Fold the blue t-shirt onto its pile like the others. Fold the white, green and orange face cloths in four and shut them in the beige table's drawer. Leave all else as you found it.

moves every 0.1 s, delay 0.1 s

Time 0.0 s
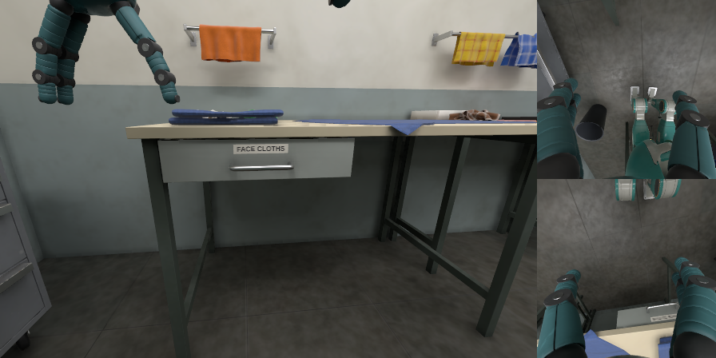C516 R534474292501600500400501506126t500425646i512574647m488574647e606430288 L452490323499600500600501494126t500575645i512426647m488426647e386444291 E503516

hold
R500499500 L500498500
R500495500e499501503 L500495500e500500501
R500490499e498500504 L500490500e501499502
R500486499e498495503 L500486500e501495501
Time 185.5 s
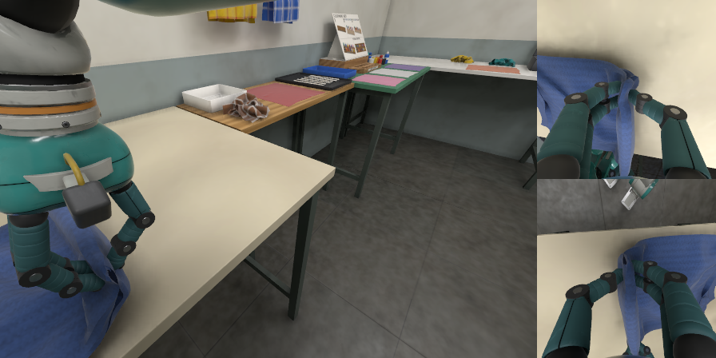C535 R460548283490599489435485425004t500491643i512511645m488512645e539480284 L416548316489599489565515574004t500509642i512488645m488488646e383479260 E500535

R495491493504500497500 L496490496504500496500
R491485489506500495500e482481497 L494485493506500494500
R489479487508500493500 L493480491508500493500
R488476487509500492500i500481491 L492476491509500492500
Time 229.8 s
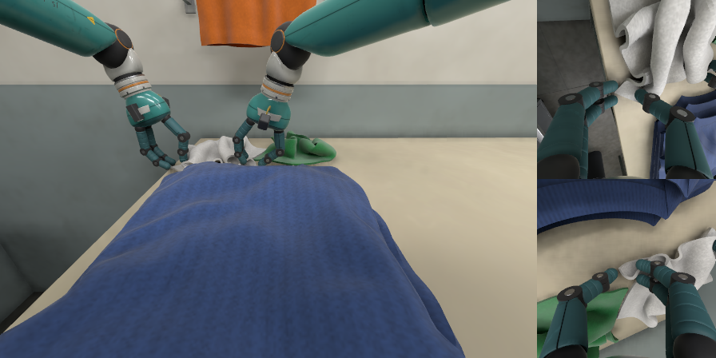C526 R494542368468594514406467506022t500481644i512519646m488520646e555472300 L447542366532595500593468484022t500520645i512481646m488481646e415465296 E500526

R498501501501500505500t500521490i500483493m500482493 L502501500499500495500t500498501i500503501m500503501
R498501500500500505500t500516492i500485494m500485494 L502501499500500495500t500497499i500503499m500502500
R499502500500499505500t500512495i500490497m500488496 L502501500500500495500t500488495i500510497m500510497
R499502501501499505500m500487496 L501501500499500495500t500477488i500519492m500519492
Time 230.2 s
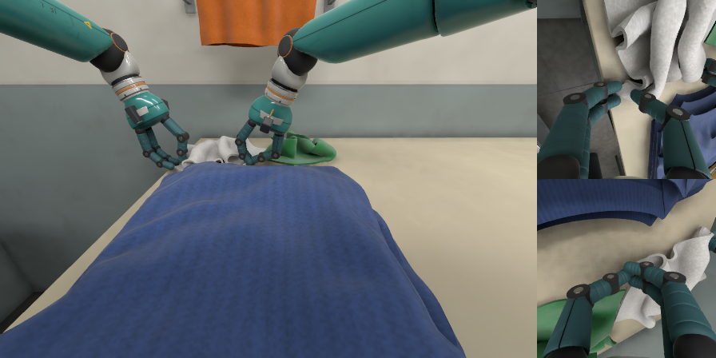C526 R493542368461591515408460505000t500497638i512504640m488509643e558474300 L448543366539592499591461484012t500514644i512486646m488485646e415467296 E500526

R498502501501499505500t500510496i500493498 L502502499499501496500t500477488i500519492m500519492
R498502500500500504500t500512494i500491497m500485494 L502501500500501496500t500487493i500512495m500512495
R499501500500500503500 L501501500499500496500t500512507i500493504m500492505
R499500500500499503500t500512494 Lt500505504i500499502m500498502
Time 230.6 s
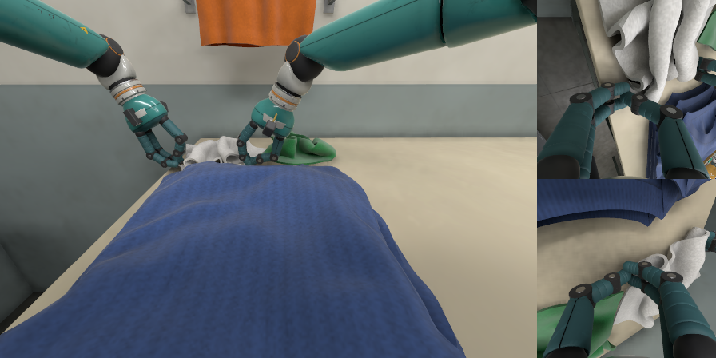C526 R492543368455588515411454504000t500498639i512503642m488508644e560476300 L449543366545589498588455484000t500500638i512496642m488496642e415470296 E500526

Rt500510496i500492497m500487495 L500500500500500499500t500496499i500506498m500505499
Rt500508497i500494498m500489496 Lt500489495i500510496m500509496
Rt500507497i500495498m500490496 Lt500491496i500507497m500507497
Rt500509496i500492497m500487495 Lt500504504i500498503m500498503
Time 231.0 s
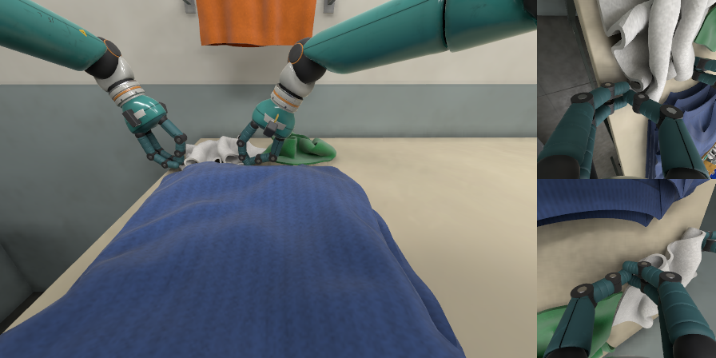C526 R492543368452587514413451503000t500498641i512503643m488508645e561477299 L449543366547588497587453484000t500503641i512496644m488495644e416471296 E500526

Rt500516491i500487494m500482491 Lt500503504i500499503m500499503
Rt500517489i500486493m500481490 Li500500502
Rt500518489i500485492m500480490 Lt500498502i500504501m500503501
Lt500496501i500505500m500505500
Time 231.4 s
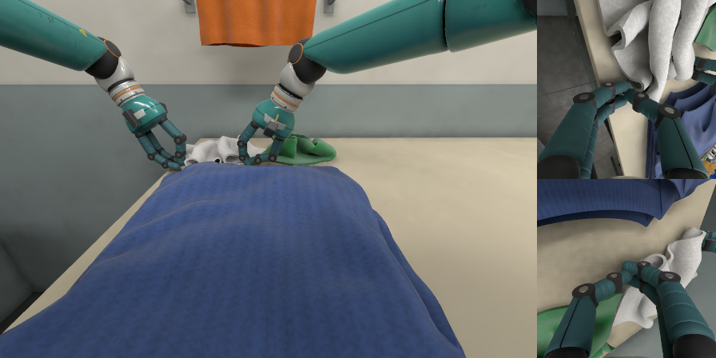C526 R492543368452587514413452503000t500500640i512502643m488506645e561477299 L449543366547588497587453484000t500505645i512495647m488494647e416471296 E500526

Lt500496500m500505500
Lt500493496i500506497m500506497
Lt500482489i500516492m500515492
Lt500473482i500523487m500522487
Ri500485492 Lt500472481i500524486m500523487
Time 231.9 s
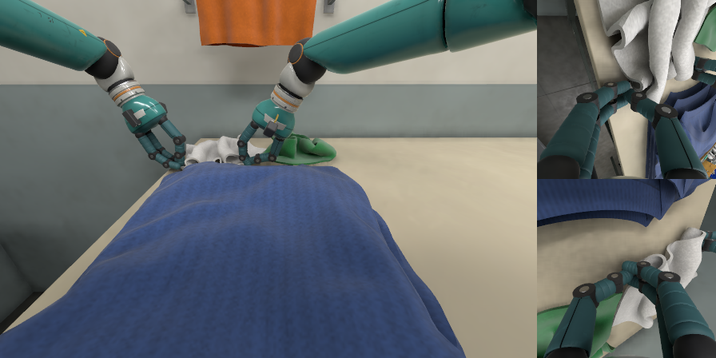C526 R492543368452587514413452503000t500500640i512502643m488506645e561477299 L449543366547588497587453484000t500503645i512497647m488497647e416471296 E500526

hold
Lt500476483
Lm500518489
Lt500478484
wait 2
R500497500 L500497500
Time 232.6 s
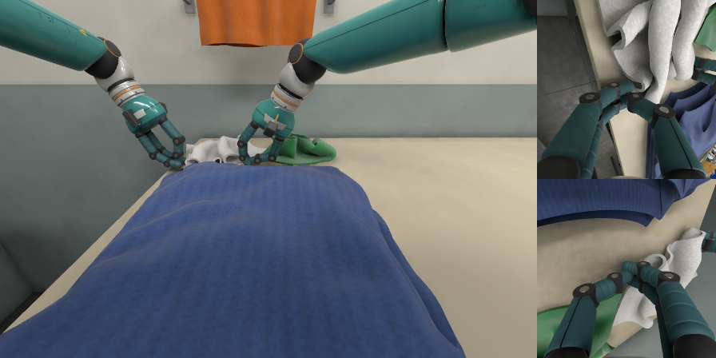C526 R492543368452587514413452503000t500500640i512502643m488506645e561477299 L449543366547588497587453484000t500498643i512502645m488502645e416471296 E500526

R500494500 L500493500
R501489499 L499489499
R502486498 L498487499
R501485499 L498486499
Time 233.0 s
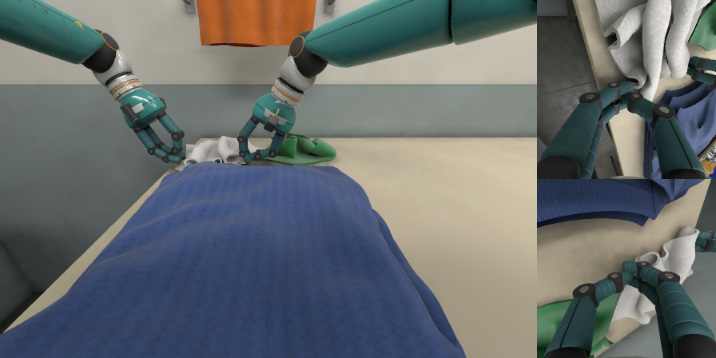C526 R492540367452587514413452503000t500500640i512502643m488506645e562476300 L449540365547588497587453484000t500498643i512502645m488502645e414469296 E500526

R501485499 L498486499
R502485498 L497486499e495487499
R502485498e508488501 L498486499
R502487499 L499488499t500507503i500494502m500494502
